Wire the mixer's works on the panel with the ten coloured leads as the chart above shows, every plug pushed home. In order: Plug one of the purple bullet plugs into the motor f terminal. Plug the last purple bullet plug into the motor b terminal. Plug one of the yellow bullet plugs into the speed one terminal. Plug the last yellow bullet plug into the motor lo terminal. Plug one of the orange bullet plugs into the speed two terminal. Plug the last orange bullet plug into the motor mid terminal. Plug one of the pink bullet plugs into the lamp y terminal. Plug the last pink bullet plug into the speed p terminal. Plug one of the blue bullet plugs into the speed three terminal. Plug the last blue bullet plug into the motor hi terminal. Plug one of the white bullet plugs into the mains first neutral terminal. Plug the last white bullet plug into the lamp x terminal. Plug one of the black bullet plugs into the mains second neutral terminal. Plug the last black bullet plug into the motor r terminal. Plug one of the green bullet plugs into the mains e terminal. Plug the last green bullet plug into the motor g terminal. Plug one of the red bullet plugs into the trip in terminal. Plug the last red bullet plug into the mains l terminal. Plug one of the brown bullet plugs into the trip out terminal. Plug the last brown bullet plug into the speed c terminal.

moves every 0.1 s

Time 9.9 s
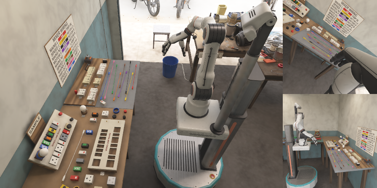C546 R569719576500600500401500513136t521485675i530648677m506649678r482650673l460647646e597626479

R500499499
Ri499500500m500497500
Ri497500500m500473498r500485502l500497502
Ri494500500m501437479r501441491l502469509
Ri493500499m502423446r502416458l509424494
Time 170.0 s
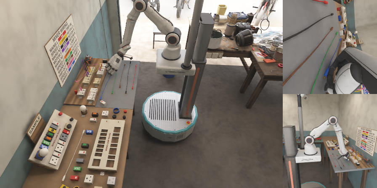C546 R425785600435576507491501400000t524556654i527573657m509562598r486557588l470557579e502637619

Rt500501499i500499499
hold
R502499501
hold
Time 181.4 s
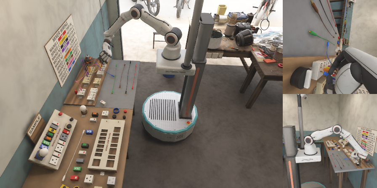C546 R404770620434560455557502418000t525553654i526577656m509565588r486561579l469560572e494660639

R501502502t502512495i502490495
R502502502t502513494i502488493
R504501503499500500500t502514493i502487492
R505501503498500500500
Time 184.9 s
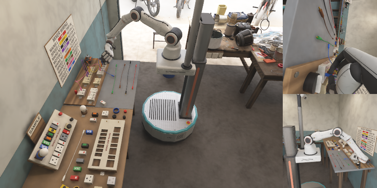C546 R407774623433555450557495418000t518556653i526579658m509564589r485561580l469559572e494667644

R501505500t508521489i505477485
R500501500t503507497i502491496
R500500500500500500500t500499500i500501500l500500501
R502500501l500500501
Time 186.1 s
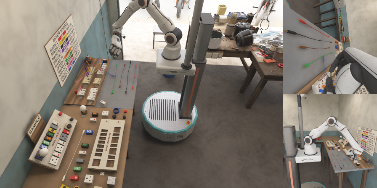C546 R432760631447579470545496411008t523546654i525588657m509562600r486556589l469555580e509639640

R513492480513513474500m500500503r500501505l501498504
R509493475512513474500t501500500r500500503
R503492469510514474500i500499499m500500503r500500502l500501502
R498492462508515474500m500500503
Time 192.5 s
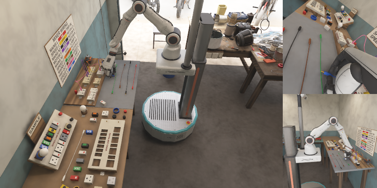C546 R433787591502600499451500413000t524552654i526580656m509562599r486557589l470556580e500638614

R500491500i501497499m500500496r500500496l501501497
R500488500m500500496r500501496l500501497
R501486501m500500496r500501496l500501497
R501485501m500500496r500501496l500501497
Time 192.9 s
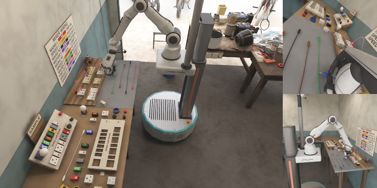C546 R433782591502600499451500413000t525554653i527578655m510562594r486558584l470558576e502636613

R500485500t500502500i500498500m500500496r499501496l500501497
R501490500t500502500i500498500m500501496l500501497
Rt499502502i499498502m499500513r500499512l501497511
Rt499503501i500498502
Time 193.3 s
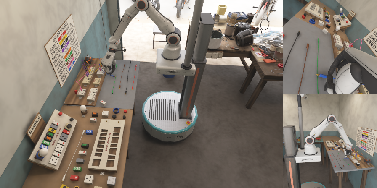C546 R433779591502600499451500413000t525556654i526576656m509561597r486557588l470556579e505633613

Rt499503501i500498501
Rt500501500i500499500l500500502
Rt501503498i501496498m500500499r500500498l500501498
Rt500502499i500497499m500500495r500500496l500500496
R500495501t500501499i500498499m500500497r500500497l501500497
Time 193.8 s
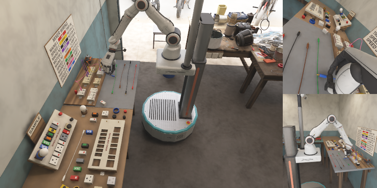C546 R433779591502600499451500413000t525558654i527575657m509562604r486557593l470556583e505633613

R499485503499500499500t500497500i499503500m500500499r500500499l501500500
R497480507498500497500t500491500i499509499m500500503r499500502l500500502
R494487514497499494500t500489500i498512500m500500503r499500503l500500503
R493496516496499492500m500500503
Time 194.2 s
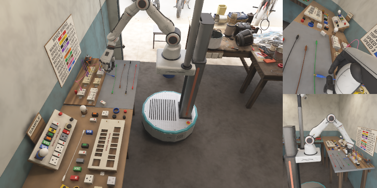C546 R432773593505600497451500413000t524552654i526580656m509562603r486557592l470556583e506633615

R497500510m500500502
hold
hold
hold
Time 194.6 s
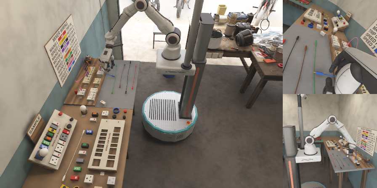C546 R431773597511599494452500413008t524546654i525587657m509562605r486557593l470556584e504635617

R503508493500497500500
R506517487500493500500
R508525484500486500500
R507528485500482500500
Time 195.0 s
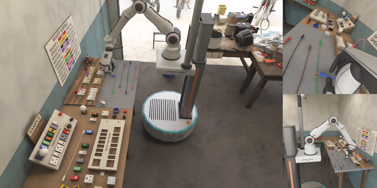C546 R432778593512599495459500409008t524545654i525587657m509562605r486557593l470556584e499640615

R505525490500488500500
R503517497500496500500
R502509500
hold
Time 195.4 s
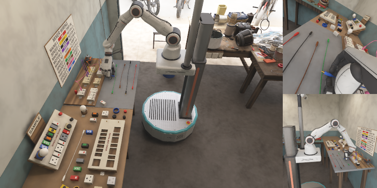C546 R434788589513599497473501404008t524546654i525587656m509562605r486557593l470556584e494646614

hold
Rt500507500i500496500
hold
Ri501496500
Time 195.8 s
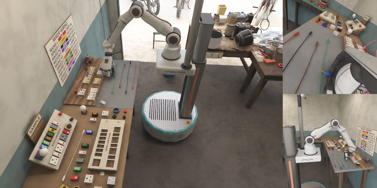C546 R433788589512599497473501404000t524552654i525584656m509562605r486557593l470556584e494646614

Ri500496501
Rt500501501i500496501
Rt500502501i500499501
R502501501500500500500t500499499i500499499
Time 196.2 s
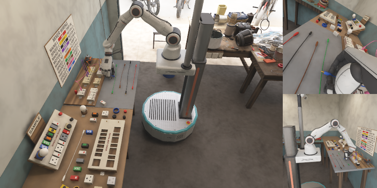C546 R433788589512599497473501404000t524552655i526582657m509562605r486557593l470556584e494646614

Rt501501498i501497498m500500496r500501496l500501497
R502500500r500500496l501500496
R501498500t500503499i500496499m500500495r500500496l501501496
R501495500m500500495r500500496l501501496
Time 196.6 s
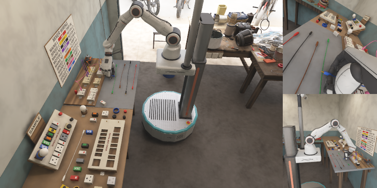C546 R434788589512599497473501404000t525552653i526581656m509562601r486557590l470556581e494646614

R501492500r500501496
R501489500t500502500i500498500m500500496r500501496l500501497
R501487500t500501500i500499500m500500496r500501496l500501497
R500485501m500501497r500501498l500500498
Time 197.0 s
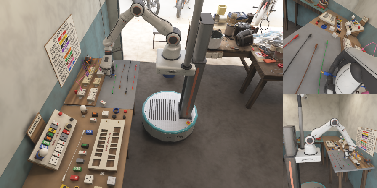C546 R434783589512599497473501404000t524552654i526581657m509562595r486558584l470558576e496643614

R501485501m500501500r500501500l501500500
R501487501t500502499i500498499
R501493500
hold
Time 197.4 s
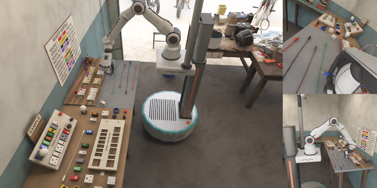C546 R434779589512599497473501404000t524552654i526581657m509563595r486559585l470558577e498640614

Rm500499501r500500501l500499501
hold
R500494502t501504499i501496498
R499484505t501506498i501494497m500501498r499501498l500501498
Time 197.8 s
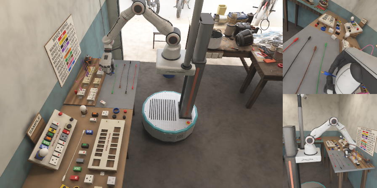C546 R434778590512599497473501404000t524553654i526581656m509562596r486559586l469557578e499640614

R496472514500496503500t501507498m500501496r500501496l501501497
R493465528502490509500i501494497m500500496
R489464538503486515500i501493497m500501496r500501496l500501497
R488470541502482519500t501508497i502492496m500501497
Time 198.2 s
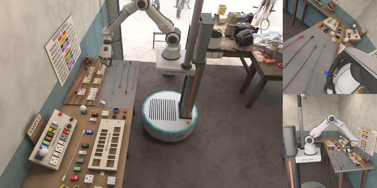C546 R429763603495600501489500401000t525553654i526580656m509563591r486560581l469559574e505633617

R487476539501480522500t501509496i502490495r499502498
R486481536500480523500t501511495i502489494r499501499
R484484532498481523500t502512494i502488493m500500499
R483487528496481524500t502513493i503487493
